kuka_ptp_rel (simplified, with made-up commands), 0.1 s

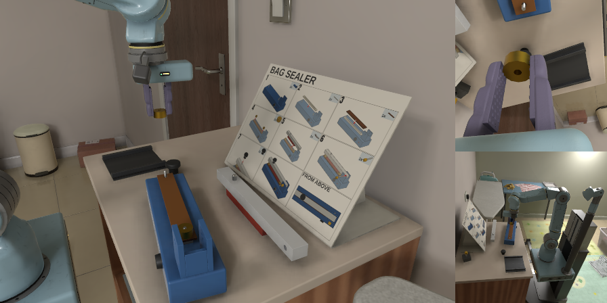R joints 12 -3 2 113 -24 84 -114, 386 -55 209, -1 1 -100, -98 18 1, 23. Torso joints 414. Base. Camera 211 -688 398, 43 81 -40, 88 -48 -2

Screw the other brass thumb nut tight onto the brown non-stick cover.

PTP_REL {A1 -0.10, A2 1.30, A3 -0.23, A4 2.97, A5 1.67, A6 -4.99, A7 -2.05}
GRIP(0.0)
